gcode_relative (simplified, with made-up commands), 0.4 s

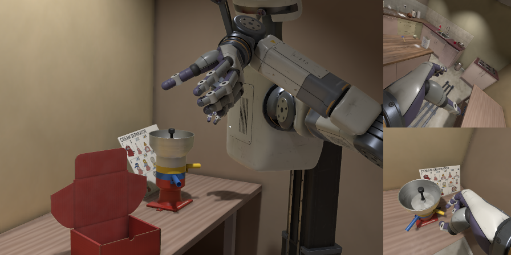R -42 -680 363, 44 5 -90, 11 -99 0, 24, tips 15 20 124, 15 74 125, 6 43 74, -10 40 66, -21 39 59. L 447 513 626, 87 16 -46, 19 -98 1, 96, tips 15 12 123, 21 -106 124, 4 -106 125, -13 -107 122, -28 -104 102. Base. Camera 706 1358 723, -30 -94 -18, -95 30 3

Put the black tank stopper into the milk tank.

T1 G91 G1 X-3.5 Y2.0 Z0.3 A0.2 B-0.5 C0.1 S23.9
